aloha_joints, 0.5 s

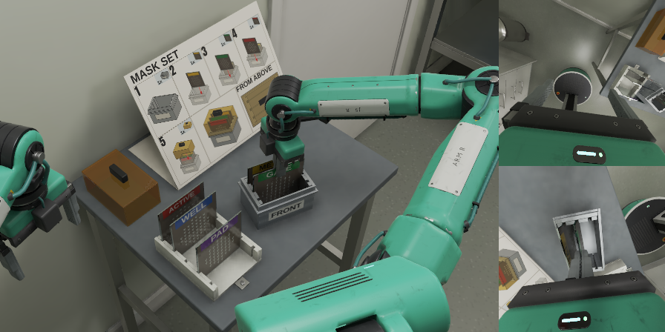R joints 11 104 -19 115 -81 77 -37, 420 -533 975, 0 0 -100, -85 53 0, 2. L joints 113 11 -87 82 -68 100 -107, 561 -37 1188, 0 0 -100, 0 -100 0, 110. Torso joints 611. Base. Camera 26 244 1954, 35 -57 -74, -85 -53 1
[1.976, 0.194, -1.526, 1.428, -1.192, 1.742, -1.864, 1.00, 0.197, 1.814, -0.335, 2.014, -1.412, 1.350, -0.648, 0.01, 0.611, 0.000, 0.000, 0.000]

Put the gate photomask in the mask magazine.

[1.976, 0.194, -1.526, 1.428, -1.191, 1.742, -1.864, 1.00, 0.199, 1.815, -0.338, 2.013, -1.409, 1.349, -0.650, 0.12, 0.611, 0.000, 0.000, 0.000]
